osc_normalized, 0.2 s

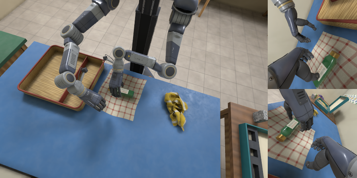R 602 -100 82, 0 0 -100, 6 100 0, 54, tips 15 12 124, 21 81 125, 4 81 125, -12 82 122, -27 84 109. L 483 -9 84, 5 38 -92, -98 21 4, 59, tips 15 -10 125, 21 -83 126, 4 -84 126, -12 -83 122, -28 -86 110. Base. Camera 814 121 817, -45 -5 -89, -29 95 9

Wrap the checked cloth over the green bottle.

[0.000, -0.001, -0.003, -0.009, -0.006, 0.000, -0.12, 0.000, 0.000, 0.000, 0.000, 0.000, 0.000, 0.000, 0.000, 0.000, 0.000, 0.000, 0.000, 0.000, 0.000, 0.000, 0.078, 0.061, -0.006, -0.053, 0.053, -0.204, -0.22, 0.000, 0.000, 0.000, 0.000, 0.000, 0.000, 0.000, 0.000, 0.000, 0.000, 0.000, 0.000, 0.000, 0.000, 0.000, 0.000, 0.000, 0.000]
